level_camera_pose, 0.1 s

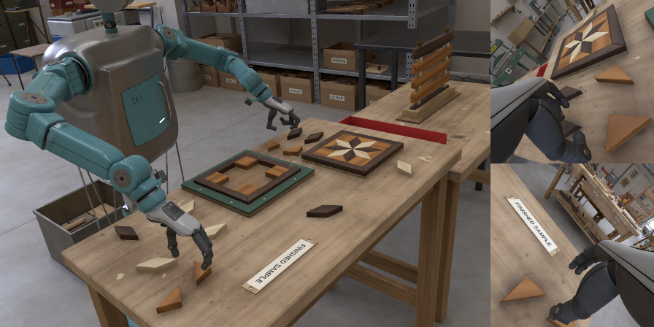R -189 598 803, 0 100 1, 86 0 -51, 70, tips 15 5 124, 21 89 126, 5 89 126. L 68 642 1569, 0 100 0, -98 0 17, 30, tips 16 -16 107, 16 -78 107, 6 -44 74. Base. Camera 687, -5 43 90, 99 12 0
R453649451500600501586500449070t500500500i500500500m500500500 L517660642500600500402500517030t500500500i500500500m500500500 B500500500

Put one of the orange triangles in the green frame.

R452649449500600500585500448069 Li501501500
